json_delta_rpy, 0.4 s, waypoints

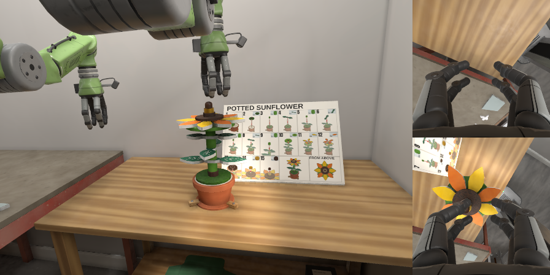R 505 -65 349, -1 -1 -100, -76 -65 1, 36, tips 18 -26 147, 18 26 147, -18 26 147, -18 -26 146. L 444 362 259, 0 0 -100, -77 -64 0, 44, tips 19 30 146, 18 -30 147, -18 -30 146, -18 30 146. Base. Camera -102 -366 402, 84 47 -26, 47 -88 -7

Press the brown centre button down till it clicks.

{"right": {"position": {"x": 10.6, "y": 50.5, "z": -5.3}, "rotation": {"roll": 0.5, "pitch": -0.5, "yaw": 0.0}, "index": {"index_x": 0.0, "index_y": 0.3, "index_z": 0.1}, "middle": {"middle_x": 0.0, "middle_y": -0.1, "middle_z": 0.1}, "ring": {"ring_x": 0.0, "ring_y": -0.3, "ring_z": 0.1}}, "left": {"position": {"x": 0.0, "y": 0.5, "z": -0.3}, "rotation": {"roll": -0.1, "pitch": 0.0, "yaw": 0.0}, "thumb": {"thumb_x": 0.0, "thumb_y": 0.1, "thumb_z": 0.0}, "index": {"index_x": 0.0, "index_y": 0.1, "index_z": -0.2}, "middle": {"middle_x": 0.0, "middle_y": -0.4, "middle_z": -0.1}, "ring": {"ring_x": 0.0, "ring_y": -0.3, "ring_z": -0.1}}}
